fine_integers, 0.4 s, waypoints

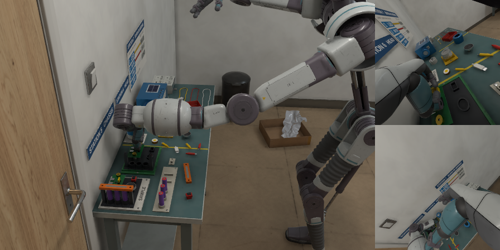R 604 25 1372, 46 73 -51, 70 -65 -30, 119, tips 21 -14 152, 30 130 154, 6 130 155. L 869 232 841, 0 -6 -100, -4 100 -6, 4, tips 24 -40 132, 27 -73 135, 9 -56 81. Base. Camera 504 1614 1807, 10 -85 -52, -99 -11 -1
60375,2547,137241,-21763,-7330,-10066,11900,2128,-1356,15191,2995,12956,15361,574,13025,15452,86947,23180,84092,-654,31388,-922,393,2395,-4016,13236,2679,-7347,13483,881,-5550,8130,0,0,0

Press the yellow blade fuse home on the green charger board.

60346,2539,137246,-21763,-7330,-10068,11900,2124,-1353,15192,2996,12954,15362,572,13022,15453,86160,23154,86244,-652,31396,-933,0,2425,-4184,13172,2695,-7114,13385,877,-5501,8192,1,3,0
